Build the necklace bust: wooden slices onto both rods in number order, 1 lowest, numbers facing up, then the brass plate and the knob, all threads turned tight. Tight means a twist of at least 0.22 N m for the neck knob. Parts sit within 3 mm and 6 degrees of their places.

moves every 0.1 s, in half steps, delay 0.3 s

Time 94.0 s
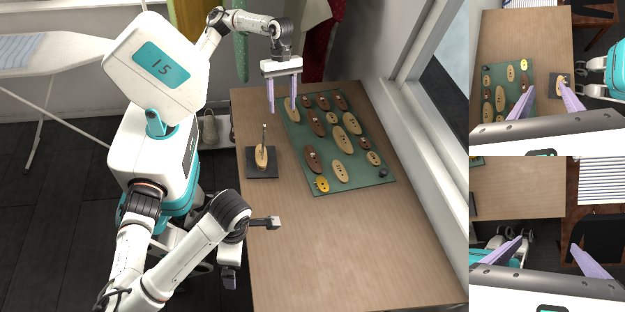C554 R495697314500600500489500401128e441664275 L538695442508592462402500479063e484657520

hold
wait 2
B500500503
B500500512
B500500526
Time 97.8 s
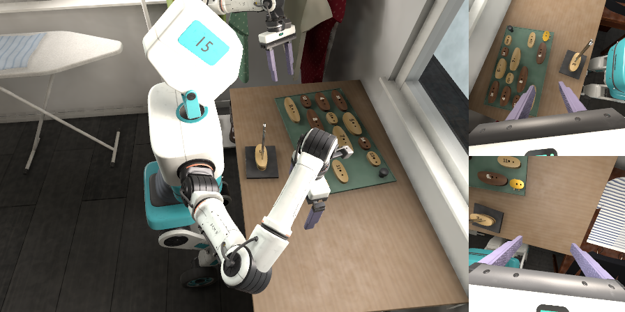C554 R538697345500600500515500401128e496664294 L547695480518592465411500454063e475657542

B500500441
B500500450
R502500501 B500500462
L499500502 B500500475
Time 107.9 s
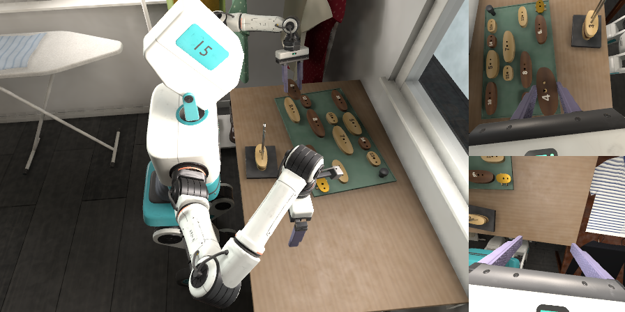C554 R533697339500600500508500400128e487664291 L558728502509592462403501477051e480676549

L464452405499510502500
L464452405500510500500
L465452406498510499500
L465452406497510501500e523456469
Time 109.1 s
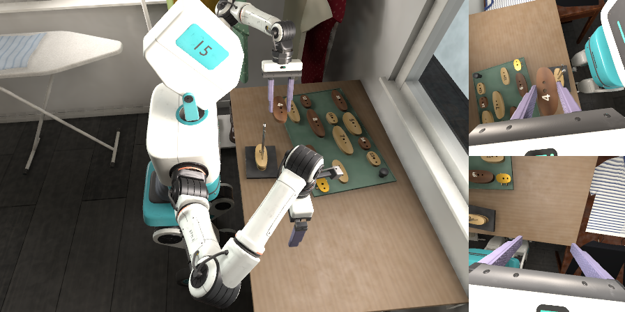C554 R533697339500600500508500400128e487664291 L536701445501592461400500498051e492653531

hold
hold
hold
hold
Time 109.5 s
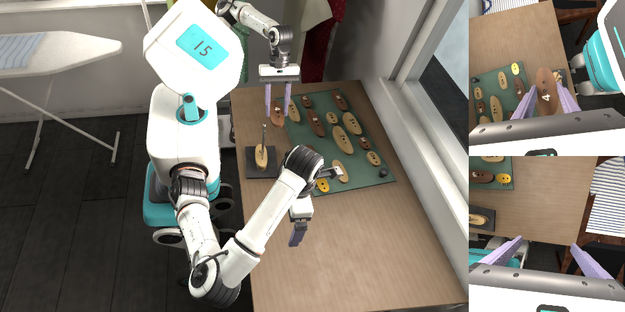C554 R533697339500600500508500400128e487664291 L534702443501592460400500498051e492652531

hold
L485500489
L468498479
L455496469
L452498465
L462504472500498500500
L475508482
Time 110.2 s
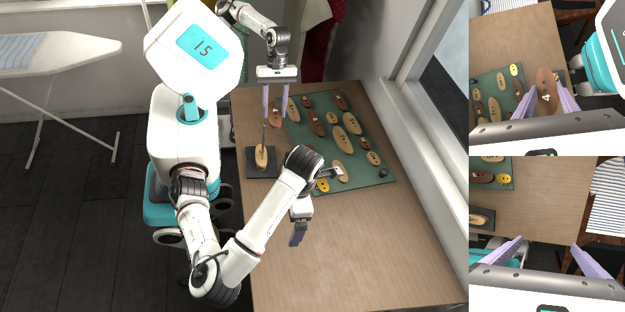C554 R533697339500600500508500400128e487664291 L529702440501592461400500498051e491651530

L486512492
L496516498
L500522500
L500526500
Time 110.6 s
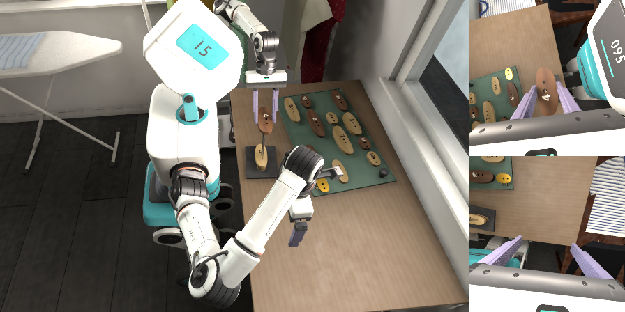C554 R533697339500600500508500400128e487664291 L522703434502592461400500497051e491649529

L500532500e502502501
L500540500
L502558501
L502578501
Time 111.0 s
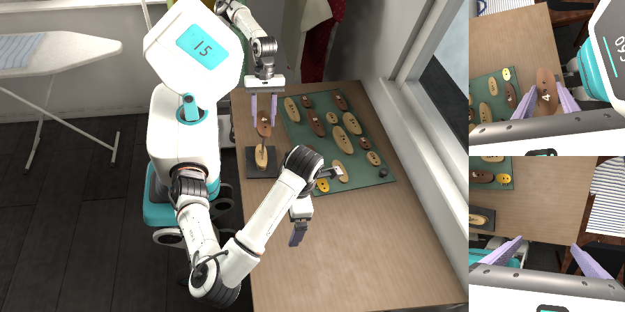C554 R533697339500600500508500400128e487664291 L522709434501592461400500497051e492650530

L500592500
L499598502e521522498
L499598502e523520493
L500592500e526520490
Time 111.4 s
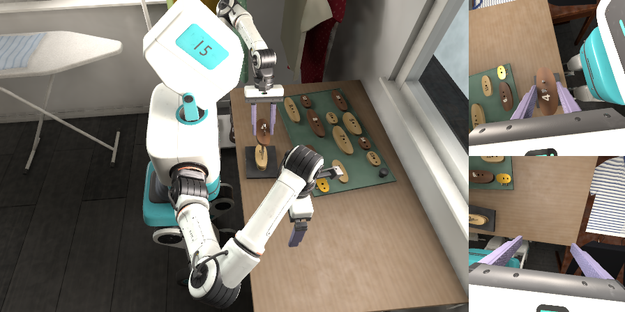C554 R533697339500600500508500400128e487664291 L522725434501592461400500497051e495655531

L500576500
L499556502
L499536502
L500524500503500499513
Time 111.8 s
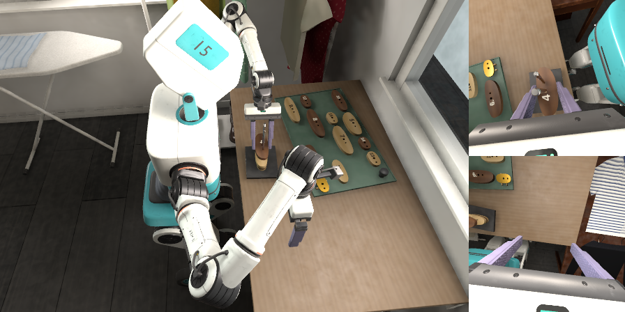C554 R533697339500600500508500400128e487664291 L522745434501592461400500497051e501659529

hold
L500504500500500500500
hold
hold
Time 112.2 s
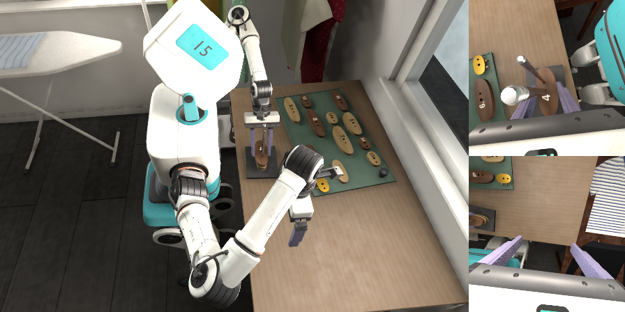C554 R533697339500600500508500400128e487664291 L522751434501592461400500497051e503661528

hold
hold
hold
L500484511
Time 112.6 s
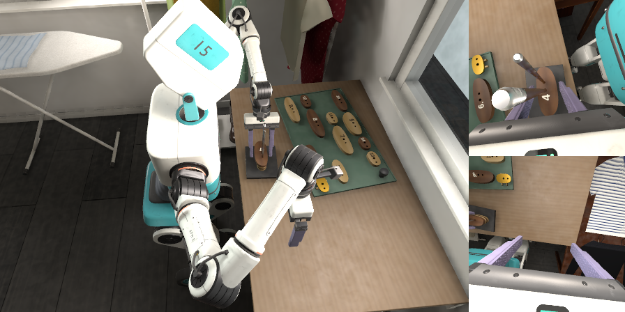C554 R533697339500600500508500400128e487664291 L522751434501592461400500497064e503661528

L502470525
L517468545
L537474560
L563484559e476520529
L581494554
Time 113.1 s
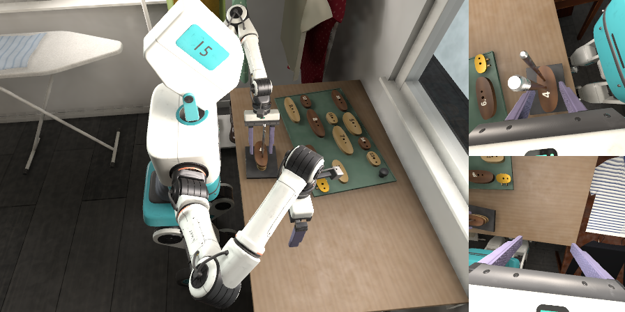C554 R533697339500600500508500400128e487664291 L523747438501592461400500497064e498662534

L575500567
L558504585
L540508597
L531510602e459526532
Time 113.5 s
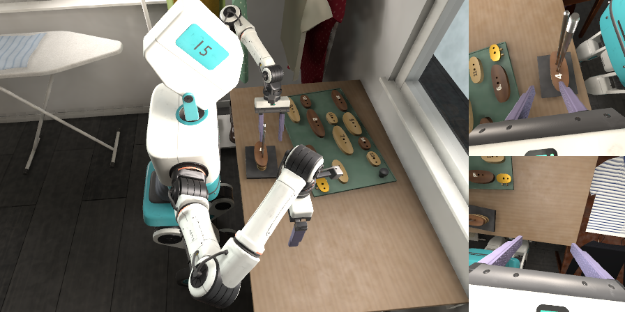C554 R533697339500600500508500400128e487664291 L537744451501592461400500497064e494668539

L526510604e462524527
L526510604e465524524
L525512605e472522518
L524510603e479518513
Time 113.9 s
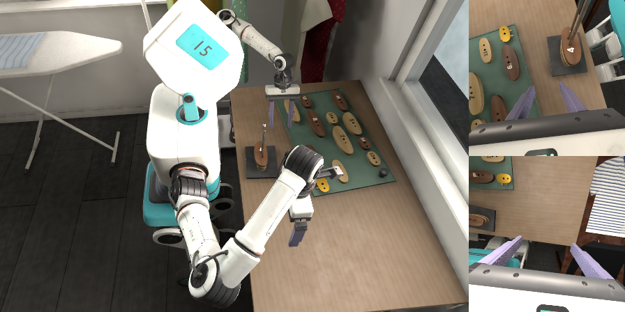C554 R533697339500600500508500400128e487664291 L546746475501592460400500497064e485675547

L522510593e485514509
L519508581
L515506559
L510504537
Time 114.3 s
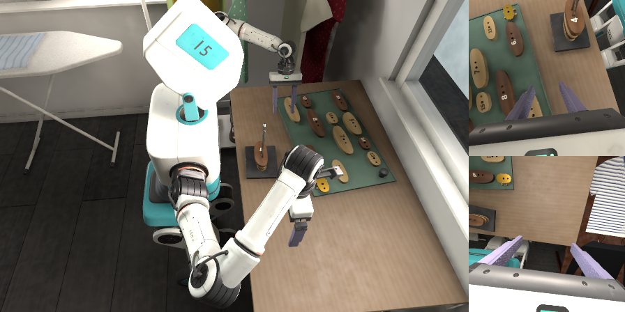C554 R533697339500600500508500400128e487664291 L551748497501592460400500497064e480679550

L505502518
hold
hold
hold
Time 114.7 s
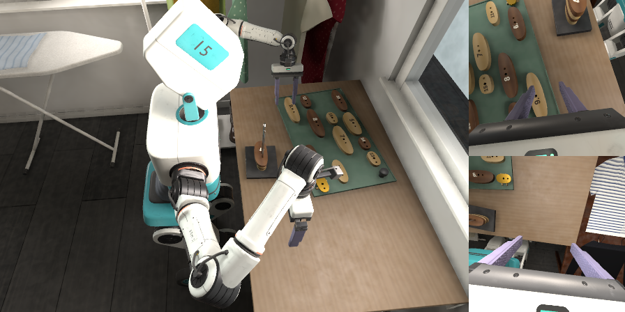C554 R533697339500600500508500400128e487664291 L553749506501592461400500497064e480680550

hold
B500500499
B500500492
B500500480
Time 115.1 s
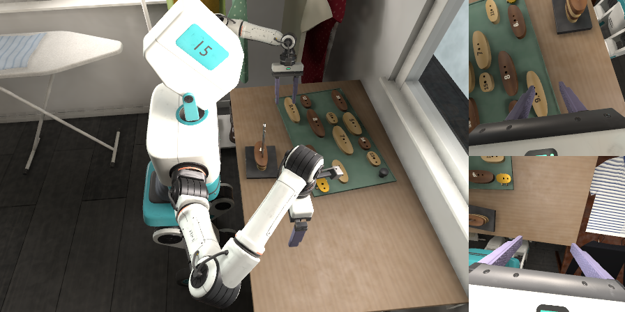C554 R533697339500600500508500400128e487664291 L553749506501592461400500497064e480680550

L501500498 B500500465
R499500497 B500500451
L501500498 B500500441
L501500498 B500500434
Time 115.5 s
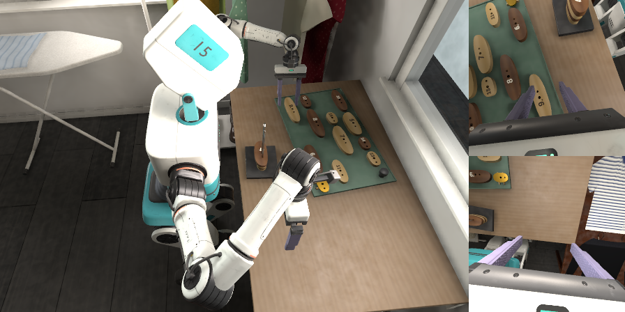C554 R528697335500600500502500400128e479664289 L558749500499592461400500503064e487680548

R498500499 B500500429
B500500427
B500500428
L500500500 B500500433
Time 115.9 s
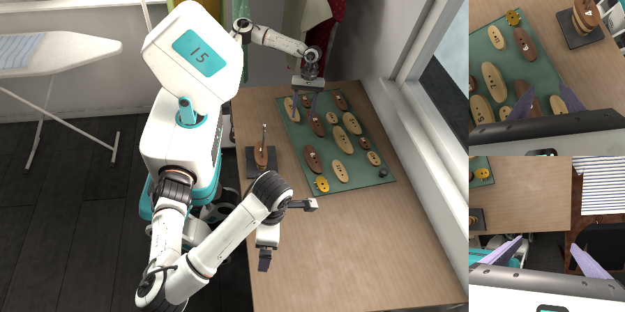C554 R510697320500600500483500402128e454664285 L573749476491592462403500522064e512680537

B500500442
B500500453
R502500501 B500500465
L501500503 B500500478
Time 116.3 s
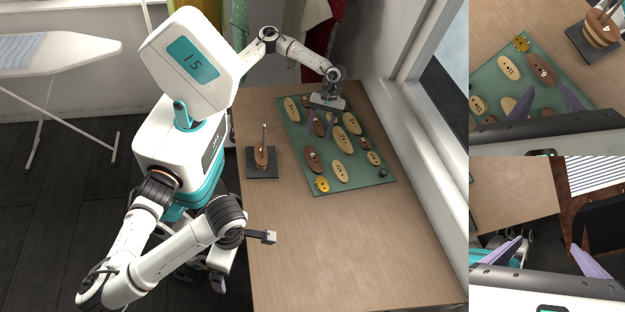C554 R489697309500600500463500407128e426664286 L582749449484592465409500542064e535680521

R502500501
R502500501 L500500504
L499500502
hold
